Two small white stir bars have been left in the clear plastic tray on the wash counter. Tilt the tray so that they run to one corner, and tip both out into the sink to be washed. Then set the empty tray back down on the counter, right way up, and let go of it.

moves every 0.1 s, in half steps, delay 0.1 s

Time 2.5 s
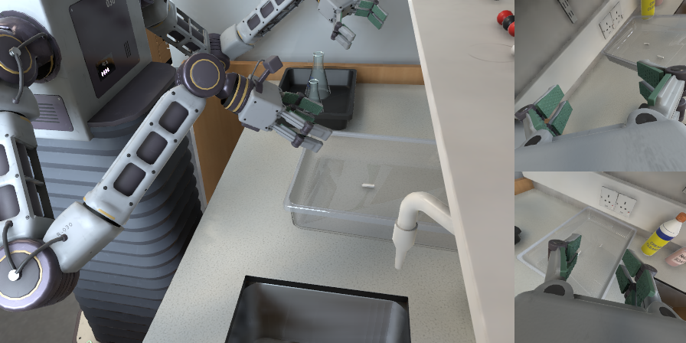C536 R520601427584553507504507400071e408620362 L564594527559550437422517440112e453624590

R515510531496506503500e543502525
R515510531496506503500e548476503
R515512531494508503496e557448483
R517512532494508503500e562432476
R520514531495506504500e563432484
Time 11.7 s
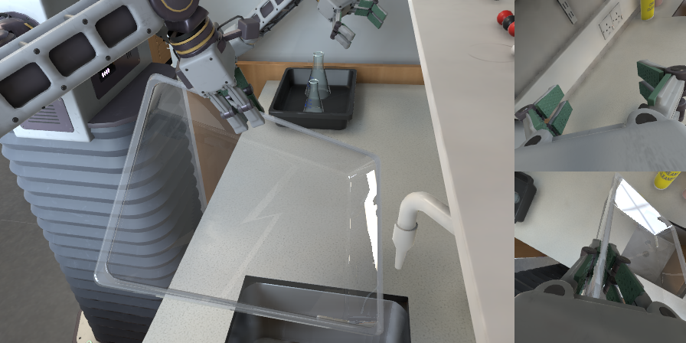C536 R489580403538591519499520402011e389556334 L563594526559550437422517440112e453624590

hold
hold
hold
R489492487503504499500
R482488470510508498500
R475486457517510498500
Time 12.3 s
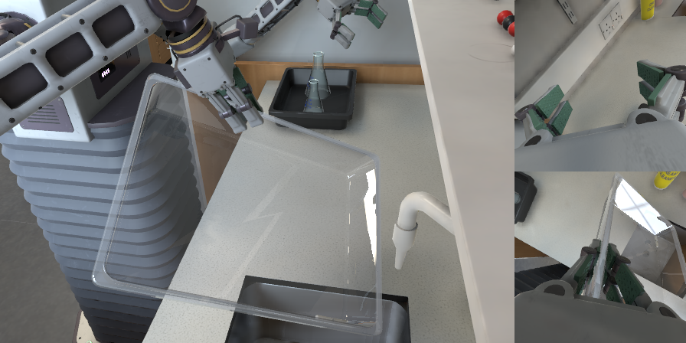C536 R487579401538590521498524403011e383556333 L563594526559550437422517440112e453624590

R472484451520512497500
R467480446524516497500
R466480448525518495500
R466480453528518494500
R468478458528518494500
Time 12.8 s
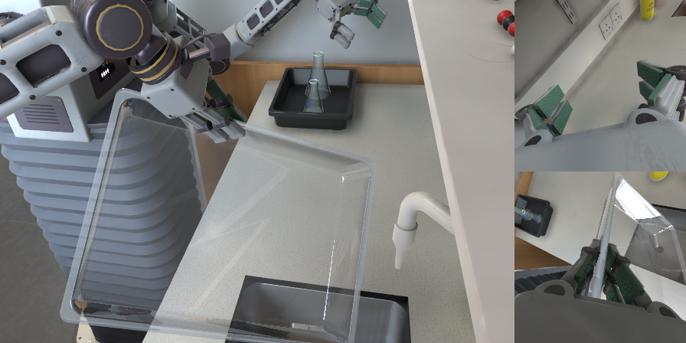C536 R481576389545582536489545412011e364558335 L563593526559550437422517440112e453624590

R468478463527518496500
R469478465527518496500
R469480470528518494500
R469480472529518493500
R471482473529518493500
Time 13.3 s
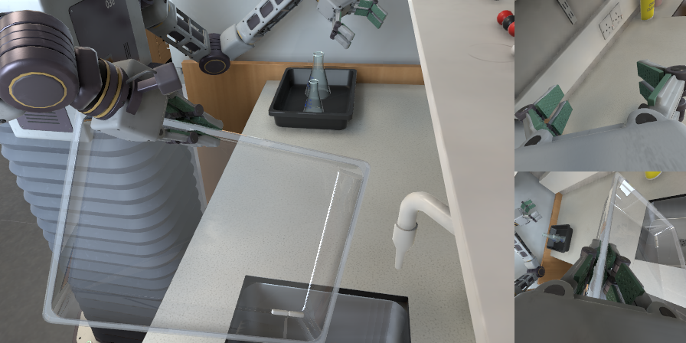C536 R472572378557564551478572434011e339560344 L563594526559550437422517440112e453624590

R471482473529518493500
R470484475529518493500e451522533
R472486476532516492500
R473488474533516493500
R474488473532516492500
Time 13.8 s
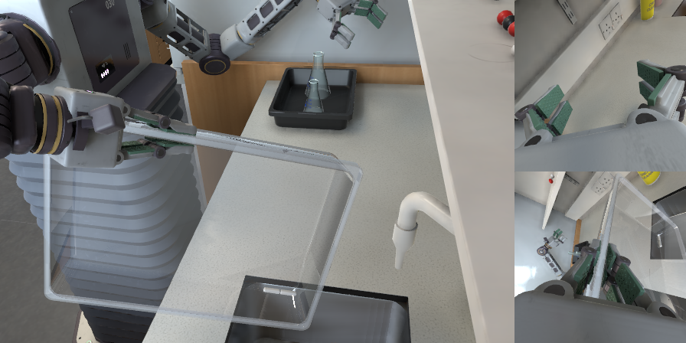C536 R465569371569546556475588459011e327564352 L563594526559550437422517440112e453624590

R474492473532516492500
R475494471530514491500
R474496468532514492500
R475498466530514491500e480534530
R477500463529512493500
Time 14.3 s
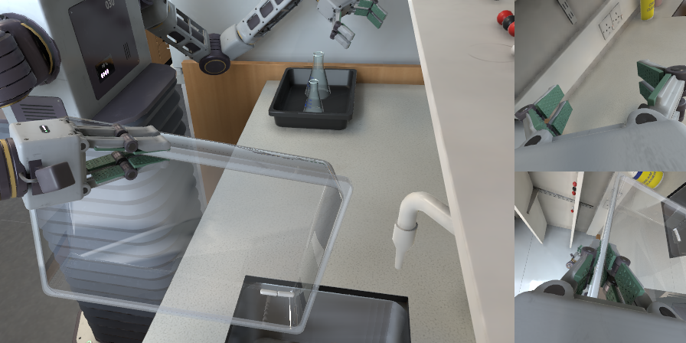C536 R459568362580523556479597490011e318570361 L563593526559550437422517440112e453624590

R478502461529512493500
R478508457529512493500
R479508455527512492500
R479510450527510492500
R478512448527510492500e501532512
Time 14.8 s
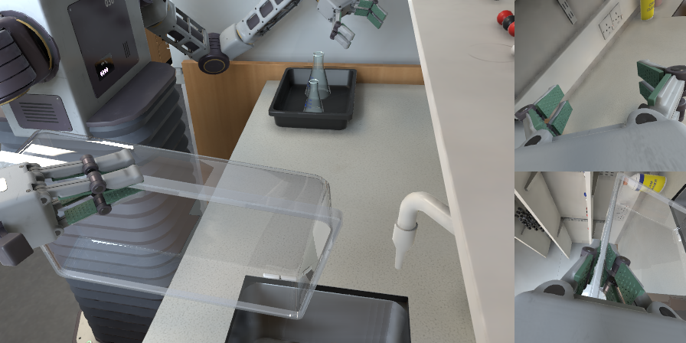C536 R453571349587501549487597520011e313579369 L563594526559550437422517440112e453623590

R479512450524508493500
R482510457522506493500
R487508464519506494500
R491506475514504496500
R493500487508502498500
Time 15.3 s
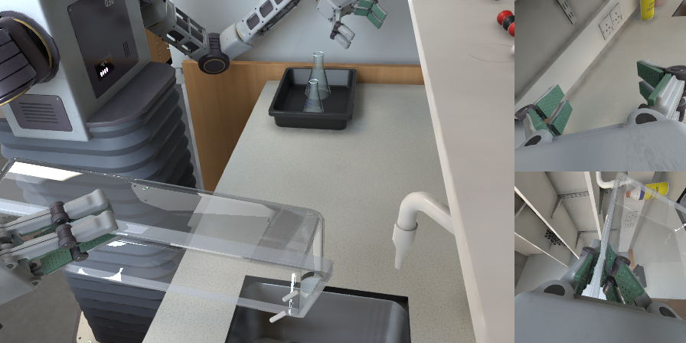C536 R448575336590488543494592539011e314584370 L563593526559550437422517440112e453623590

hold
hold
R498494504504500497500
hold
R498494504504500497500
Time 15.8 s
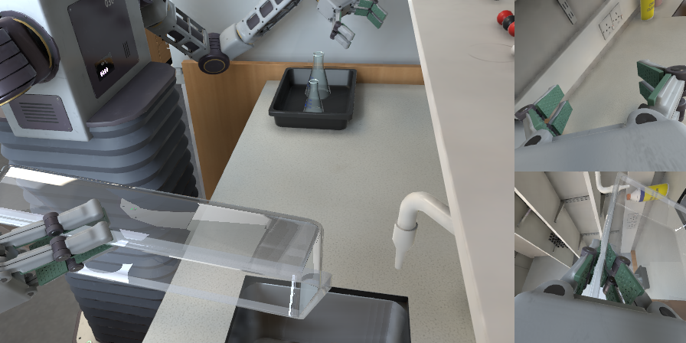C536 R448575335590487542494591541011e314584370 L563594526559550437422517440112e453623590

R498494504504500497500
hold
R498496504504500497500
hold
R499490511501498498500
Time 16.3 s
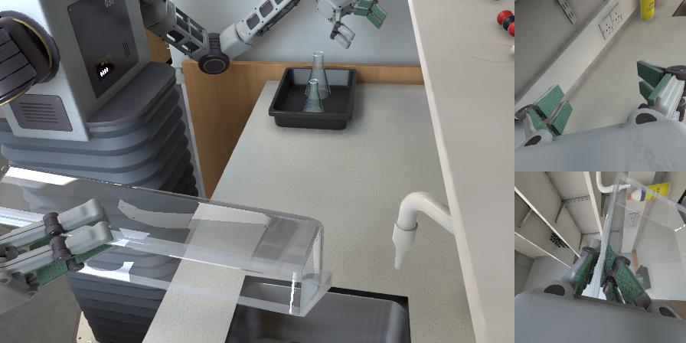C536 R448576335590486542495591541011e314585370 L563594526559550437422517440112e453623590

R498476529495492502500
R505464550486488506500e501478489
R514454568478484507500e505472482
R527450582472480506500e517468468
R543452593467476507500e532462452
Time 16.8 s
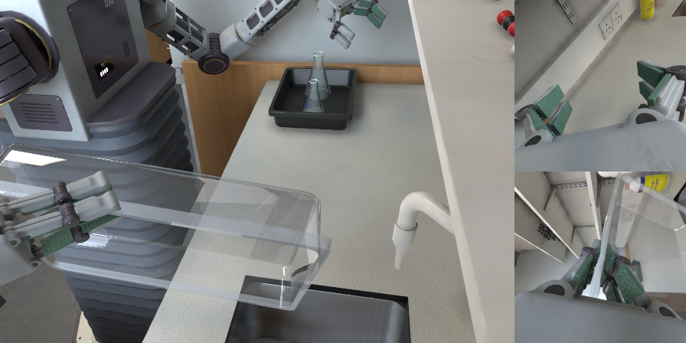C536 R450570344586496550487595530011e314579368 L563593526559550437422517440112e453623590

R558456599464476508500e545460440
R572462604460478506500e562456431
R578472605461480504500e580456427
R576482599464484504500e584462431
R573488593467488503500e592464438
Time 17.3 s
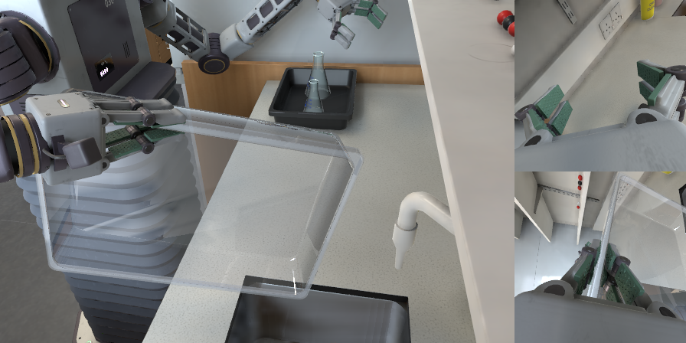C536 R467561370573526563475596489011e327567352 L563594526559550437422517440112e453623590

R570496589470490502500e598468443
R567494588470490500500e607470448 L496492503498500499500
R564502584471492498500
R561506582471494498500
R559508581471496498500
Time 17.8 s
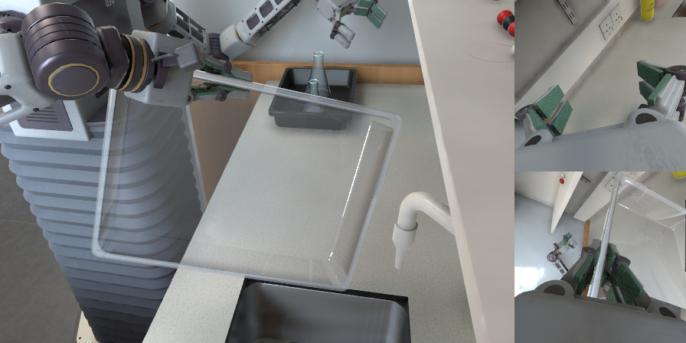C536 R487561394566547558475587457011e353559338 L563593526559550437422517440112e453624590

R555510579473496499500
R553514580474496498500
R551516579474496498500
R549518578472498497500e629480509
R547520577472500497500e628472518 Le504502493
